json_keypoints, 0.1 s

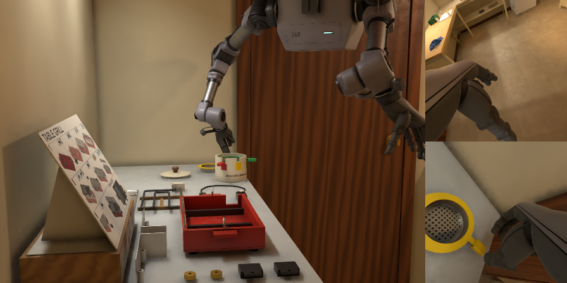R -85 -460 938, -19 29 -94, -83 -56 0, 39, tips 15 20 124, 23 74 126, 5 74 125, -11 40 66, -27 38 59. L 562 423 1120, 24 2 -97, 72 -67 17, 96, tips 15 12 123, 26 -105 124, 5 -106 125, -16 -106 122, -40 -102 103. Base. Camera 1795 610 1334, -84 -52 -15, -52 85 -1
{"right": {"points": [-61.8, -494.9, 1050.1, -60.2, -443.4, 937.8, -109.6, -476.5, 937.7], "thumb": [14.9, 19.7, 124.2], "index": [22.9, 74.2, 125.6], "middle": [5.0, 74.2, 125.2], "ring": [-11.3, 40.3, 66.0], "little": [-27.1, 37.8, 59.0]}, "left": {"points": [532.4, 420.8, 1236.3, 603.8, 384.0, 1129.9, 519.8, 461.5, 1110.0], "thumb": [15.0, 12.0, 123.1], "index": [25.9, -105.4, 124.4], "middle": [5.0, -106.2, 125.3], "ring": [-16.1, -106.4, 121.7], "little": [-39.7, -102.1, 103.2]}, "base": [0.0, 0.0, 0.000]}

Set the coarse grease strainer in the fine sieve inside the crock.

{"right": {"points": [-62.3, -494.0, 1048.2, -60.9, -443.1, 935.6, -110.1, -476.1, 935.7], "thumb": [15.0, 19.8, 124.2], "index": [22.6, 73.8, 124.8], "ring": [-11.4, 40.3, 66.1], "little": [-27.2, 37.8, 59.1]}, "left": {"points": [532.4, 420.7, 1236.3, 603.8, 383.9, 1129.9, 519.8, 461.4, 1110.0]}, "base": [0.0, 0.2, 0.000]}
